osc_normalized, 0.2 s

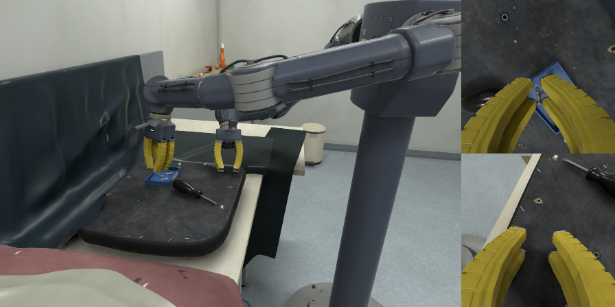R 521 3 95, 1 77 -64, 100 1 2, 30. L 748 70 133, 11 11 -99, 71 -70 0, 8. Camera 548 957 563, -3 -92 -39, -100 3 1

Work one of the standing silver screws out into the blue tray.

[0.000, 0.000, 0.000, 0.000, 0.000, 0.000, 0.46, 0.020, -0.061, -0.004, 0.036, -0.039, -0.435, 0.86]
